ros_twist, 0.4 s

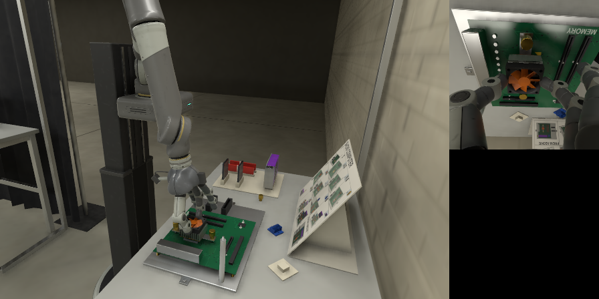R 378 -322 89, 19 1 -98, 0 100 1, 54, tips 0 -39 175, 30 94 176, 0 37 177, -30 94 176. Base. Camera 674 -950 566, -29 89 -34, 95 32 3

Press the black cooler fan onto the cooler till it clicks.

twist: {linear: {x: 0.002, y: -0.002, z: -0.005}, angular: {x: -0.01, y: -0.01, z: 0.00}}
gripper: {position: 0.039}
thumb: {thumb_x: 0.000, thumb_y: 0.000, thumb_z: 0.000}
index: {index_x: 0.000, index_y: 0.000, index_z: 0.000}
middle: {middle_x: 0.000, middle_y: 0.000, middle_z: 0.000}
ring: {ring_x: 0.000, ring_y: 0.000, ring_z: 0.000}
cmd_vel: {linear: {x: 0.000, y: 0.000}, angular: {z: 0.000}}
